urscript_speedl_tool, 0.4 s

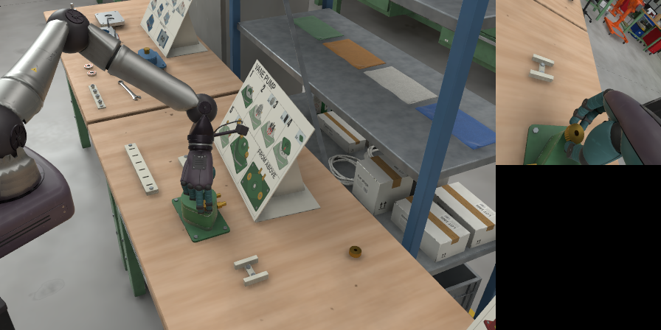R -98 839 991, 0 100 0, -5 0 -100, 22, tips 16 27 124, 24 64 125, 6 64 125, -10 43 56, -22 42 51. Base. Camera 927, 0 59 81, 100 -1 0

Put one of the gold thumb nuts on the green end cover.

speedl(in_tool([-0.001, 0.001, 0.000, -0.01, 0.00, 0.73]), a=5)
rq_move(236)
set_thumb([-0.004, 0.004, -0.002])
set_index([-0.001, -0.002, -0.001])
set_middle([-0.002, -0.002, -0.002])
set_ring([0.000, 0.000, 0.000])
set_little([0.000, 0.000, 0.000])
set_base([0.000, 0.000, 0.000])
